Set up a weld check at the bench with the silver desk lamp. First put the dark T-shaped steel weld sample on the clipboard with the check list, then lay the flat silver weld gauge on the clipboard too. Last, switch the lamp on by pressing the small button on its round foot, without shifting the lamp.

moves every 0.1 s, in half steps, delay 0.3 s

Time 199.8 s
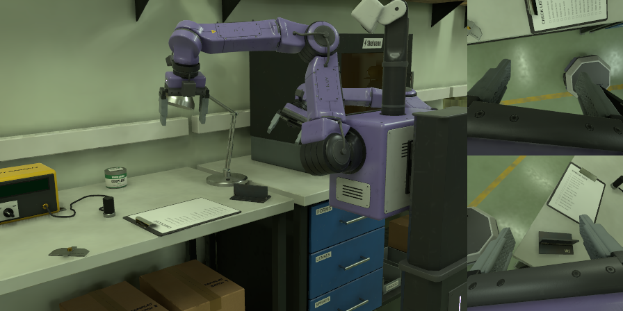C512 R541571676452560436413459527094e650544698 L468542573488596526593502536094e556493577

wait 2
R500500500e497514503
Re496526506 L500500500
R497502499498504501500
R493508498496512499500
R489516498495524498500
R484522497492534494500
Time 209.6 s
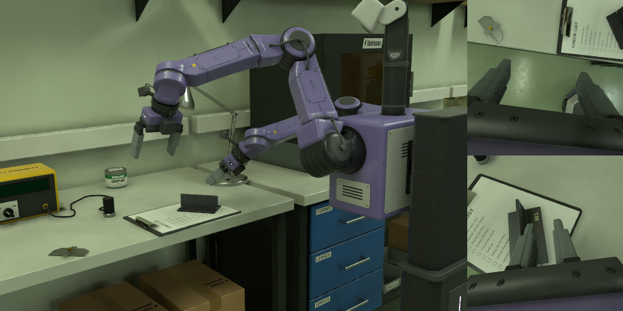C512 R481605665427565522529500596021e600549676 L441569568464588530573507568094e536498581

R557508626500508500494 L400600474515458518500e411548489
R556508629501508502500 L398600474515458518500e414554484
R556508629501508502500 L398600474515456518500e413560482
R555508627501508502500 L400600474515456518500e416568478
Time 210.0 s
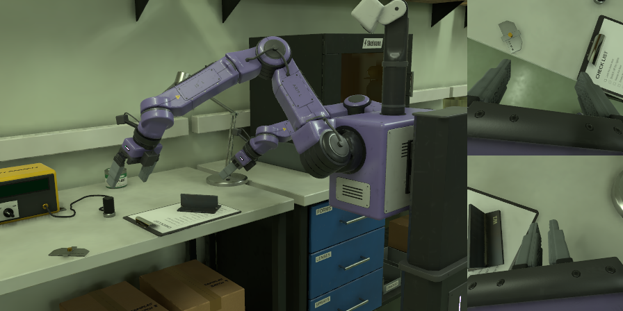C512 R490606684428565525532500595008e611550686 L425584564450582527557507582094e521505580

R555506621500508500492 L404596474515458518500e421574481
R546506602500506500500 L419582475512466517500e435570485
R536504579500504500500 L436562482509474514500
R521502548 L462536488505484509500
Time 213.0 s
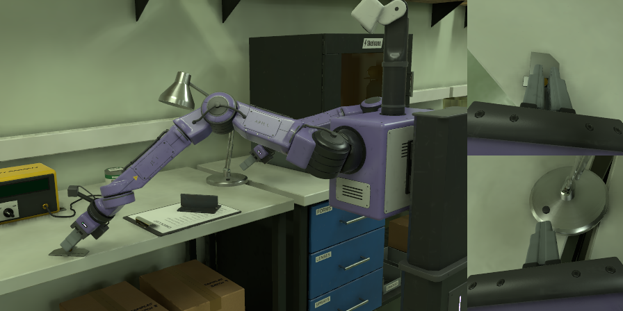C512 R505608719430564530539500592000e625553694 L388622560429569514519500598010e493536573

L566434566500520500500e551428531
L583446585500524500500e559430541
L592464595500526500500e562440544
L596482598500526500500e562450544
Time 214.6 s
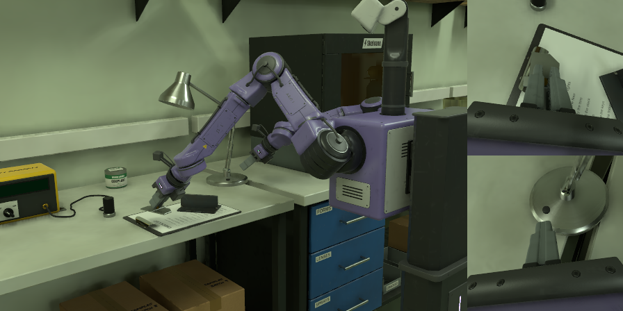C512 R505608719430564530539500592000e625553694 L444612618446569548567500574010e530512596

hold
hold
hold
hold
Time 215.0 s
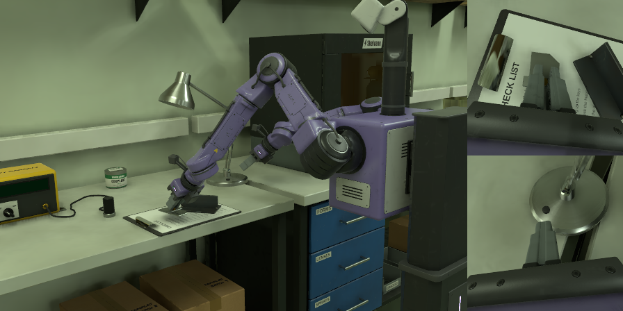C512 R505608719430564530539500592000e625553694 L450616623449570551571500570010e531512598

L500514500
L500528500
L500532500
L500526500
L502516499
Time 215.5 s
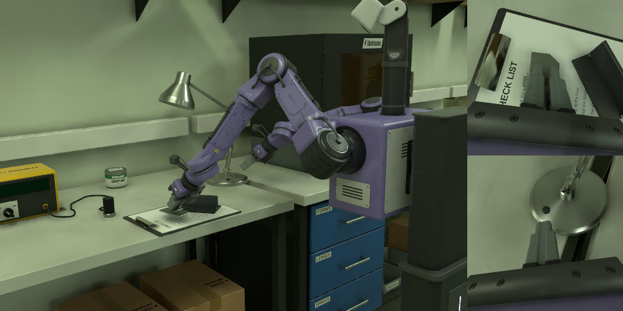C512 R505608719430564530539500592000e625553694 L450617623450570551571500570010e530514599

hold
hold
hold
hold
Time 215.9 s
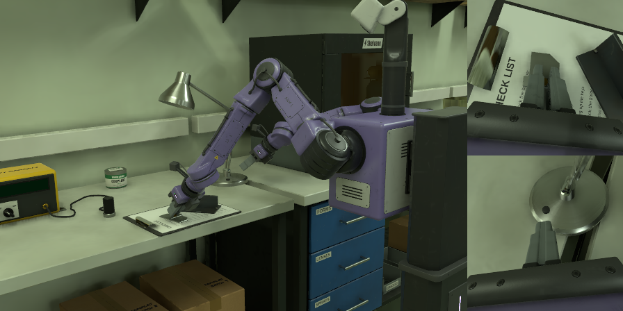C512 R505608719430564530539500592000e625553694 L450621624449569551571500570010e529516600

L500500500500500500514
hold
hold
L500500500
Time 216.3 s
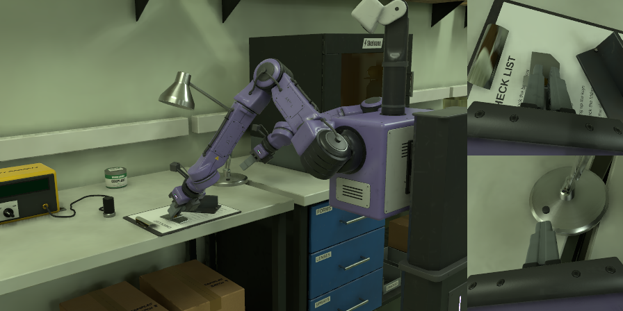C512 R505608719430564530539500592000e625553694 L450621624449569551571500570016e529516600

L500496500
L504480494
L510458486500500500513
L517434469
L523418450500500500528
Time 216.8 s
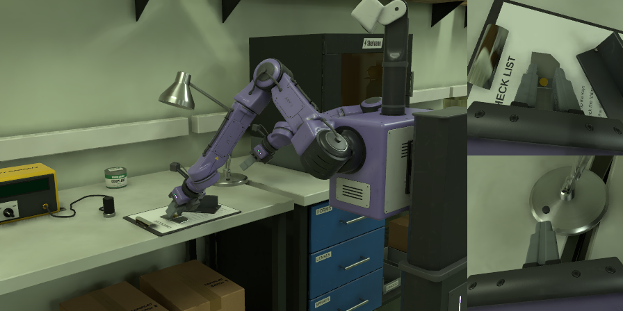C512 R505608719430564530539500592000e625553694 L450620623449569551571500570024e529515599

L527416427
L529424414502502499522
L528432405
R500500500 L529438407500500500511
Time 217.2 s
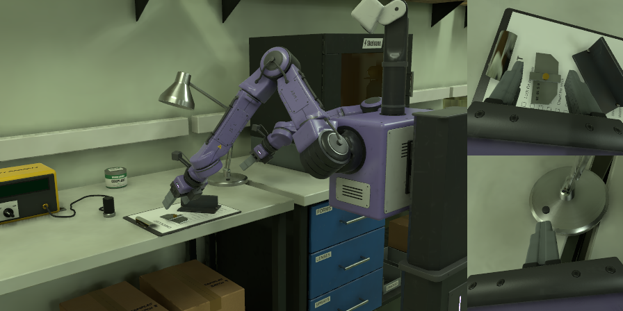C512 R505608719430564530539500592000e625553694 L455606614449569551571501570076e535505592

L525448421500500500500e539462448
L519460440e532476465
L511476464e519486481
hold
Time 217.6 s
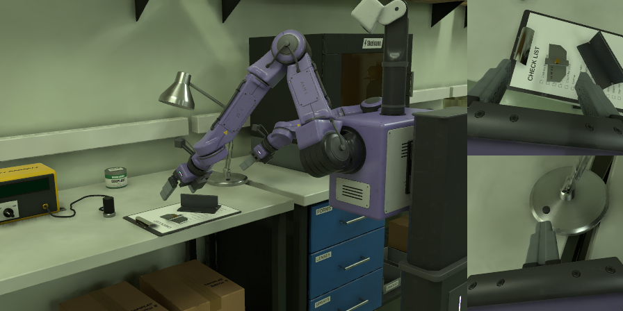C512 R505608719430564530539500592000e625553694 L459597600449569552571500570094e542496580

hold
hold
hold
R482506508
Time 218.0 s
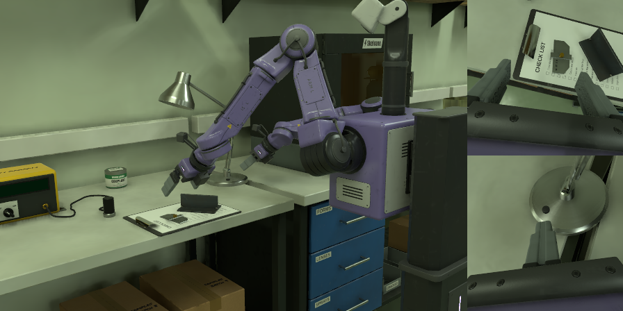C512 R505608719430564530539500592000e625553694 L460594596449569552572500570094e544494577

R462512518
R441520525
R430524531
R434528529
R445530524
